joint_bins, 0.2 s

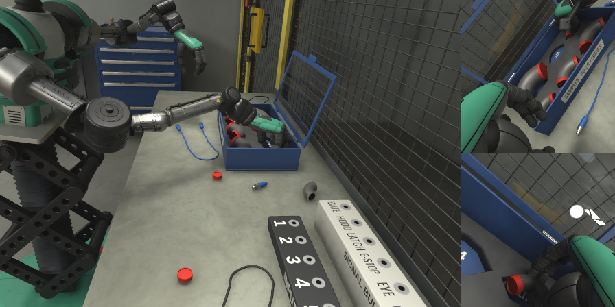R joints 69 24 -62 69 19 -57 50, 727 -132 33, 28 -8 -96, 96 -1 28, 13, tips 13 35 123, 24 62 126, 7 64 127, -10 43 56, -22 42 51. L joints 78 64 -53 125 74 -79 32, 469 171 198, 0 0 -100, -91 42 0, 32, tips 15 -23 125, 24 -71 125, 6 -70 125, -10 -40 66, -22 -39 60. Torso joints 240. Base. Camera 483 -994 462, 11 89 -45, 99 -10 5

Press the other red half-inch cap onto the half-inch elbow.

128 127 128 127 128 129 128 2 127 128 128 128 128 128 128 128 128 128 128 128 128 128 128 128 128 128 128 128 128 128 85 128 128 128 128 128 128 128 128 128 128 128 128 128 128 128 128 128 128 128
